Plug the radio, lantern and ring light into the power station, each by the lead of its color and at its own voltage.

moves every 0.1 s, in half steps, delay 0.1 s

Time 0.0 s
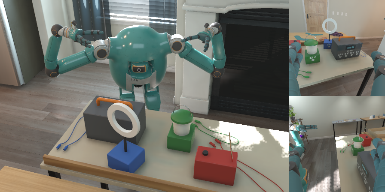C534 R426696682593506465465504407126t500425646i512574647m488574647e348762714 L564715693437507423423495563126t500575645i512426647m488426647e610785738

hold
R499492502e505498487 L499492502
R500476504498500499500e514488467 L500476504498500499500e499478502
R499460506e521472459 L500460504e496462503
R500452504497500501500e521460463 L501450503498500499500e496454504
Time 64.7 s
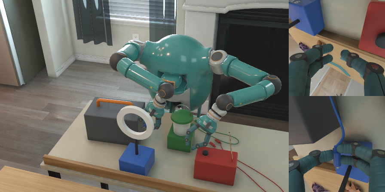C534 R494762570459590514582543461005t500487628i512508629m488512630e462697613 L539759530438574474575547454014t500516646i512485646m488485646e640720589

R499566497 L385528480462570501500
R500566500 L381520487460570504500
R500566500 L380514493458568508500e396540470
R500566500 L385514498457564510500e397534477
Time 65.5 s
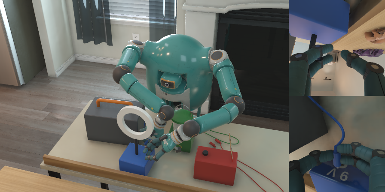C534 R494789570459590515581544462005t500487628i512508629m488512630e465713609 L492768527420560501502505400014t500516646i512485646m488485646e597739575

R500524500 L487518500
R500512500 L498512499497502501500
L500504500498500499500
L500500500
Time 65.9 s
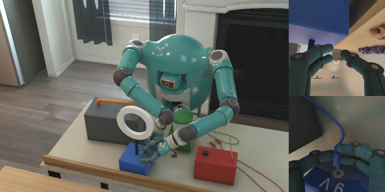C534 R494794570459590515581544462005t500487628i512508629m488512630e466717609 L489772527419559504495500400014t500516646i512485646m488485646e591742575

hold
hold
R498502495500498500500 L502508501
R494502490503498499500 L503524504
R491502487 L503530504
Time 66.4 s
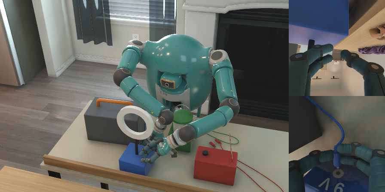C534 R494794569459590515582544462005t500487628i512508629m488512630e466717609 L489772527419559503496500400014t500516646i512485646m488485646e591742575

R492500485503498499500 L501526503
R494498486 L500520500
R496498487500500500500 L501524498
R496498487 L502526496i500499502
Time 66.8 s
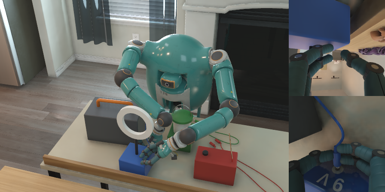C534 R492794567459590516582544464005t500487628i512508629m488512630e467718609 L489775528419558504496500400013t500516646i512486645m488485646e592745576

R494498486 L502530496
R491498482 L504530497i500498503
R491498478 Li500497503
R491498478
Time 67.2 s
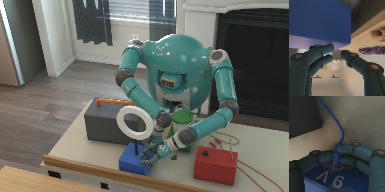C534 R492794565460590517582544464005t500487628i512508629m488511630e468719609 L489776528418557504496500400013t500516646i512488645m488485646e591745576

R489498477 Li500494503
R489498477 Li500493504
Li500492504
Li500491504
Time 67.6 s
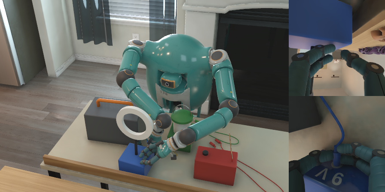C534 R491794563460590517582544464005t500487628i512508629m488511630e469720609 L489776528418557503496500400012t500516646i512489645m488485646e591745576

Li500490504
hold
R496498491 Li500489504
R500498500 Li500488505
R501498503 Li500488505
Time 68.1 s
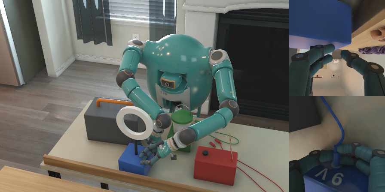C534 R491794564460590516582544464005t500487628i512508629m488511630e469719609 L489776527418557503496500400012t500516646i512488645m488485646e591745576

R501498503 Li500488505
hold
Li500488504
Rt500518487i500484491m500483490
Rt500515491i500489494m500487493
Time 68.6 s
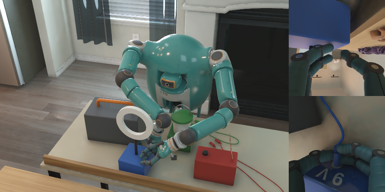C534 R491794564460590516582544463005t500487629i512507629m488511631e468719609 L489775527418557503496500400013t500516646i512486646m488485646e591745576

Rt500500501i500505503m500503502 L504532502i500488504
Rt500482507i500522508m500521507
Rt500475508i500529508m500524507
Rt500473507i500530507m500526506 Li500487504
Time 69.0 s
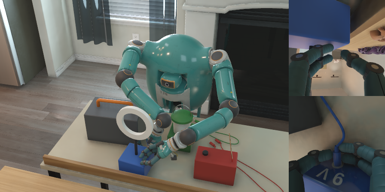C534 R491794564460590516582544464021t500480633i512517635m488520635e468719609 L489775527418557503496500400013t500516646i512486646m488485646e591745576

Rt500486502i500517502m500514502
Ri500506500m500506500
Rt500501500 Li500486504
R501494498t500501500i500499500m500499500 L504522502
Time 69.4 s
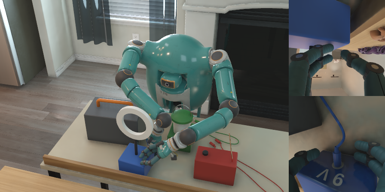C534 R491794564459590516582544464061t500461637i512539639m488539639e468719609 L489775527418557503496500400013t500516646i512486646m488485646e591745576

R502482501e500480500 L504508502
R504466506t500499500 L510486503498502495500i500486504
R504452509 L520462505495504493500
R507438513 L535438506489508490500i500497501e531452491
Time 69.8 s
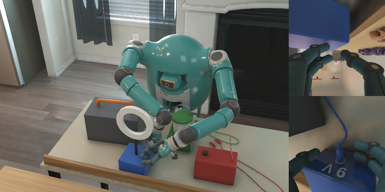C534 R492789565459590516582544464059t500461637i512538639m488538639e467715609 L490774527420559504495499400018t500516646i512476650m488485646e592744576

R506428514 L555432507485512486500i500508498
R504422511 L571434511483518480500i500511497
R501420507 L582438519480522474500
R490420511e487450513 L579440533478526473500i500505498
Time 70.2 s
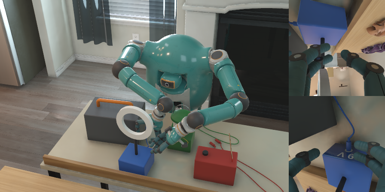C534 R493773567459590516582544464060t500461637i512538639m488538639e465706610 L503759529428569504484489402016t500516646i512481648m488485646e601733574

R478424518e477444520 L569442550478528473500
R459432528e461436529 L550446570480528474500
R439440541e440438539 L529450589483524476500e531448509
R424448553e420452547 L509460601488522480500e517456506
